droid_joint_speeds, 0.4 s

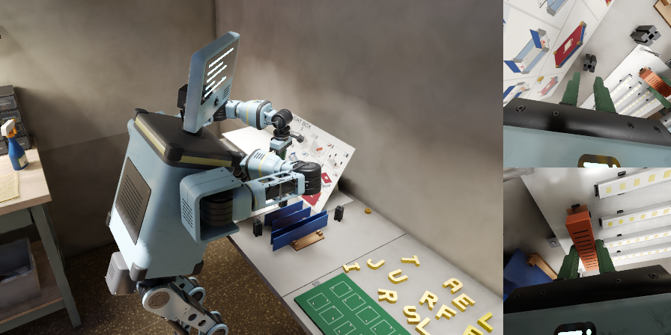R joints 110 4 -102 119 68 -87 117, 336 38 902, 26 0 -97, 0 100 0, 28. L joints 116 24 -90 88 -88 91 -4, 537 102 999, 2 0 -100, -92 -38 -2, 24. Torso joints 443. Base. Camera -341 -1061 1842, 46 73 -51, 85 -53 1

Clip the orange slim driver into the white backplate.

[-0.02, 0.00, -0.02, 0.00, -0.02, 0.01, 0.00, 0.99, 0.00, 0.00, 0.00, 0.00, 0.00, 0.00, 0.00, 0.78, 0.000, 0.000, 0.000, 0.000]
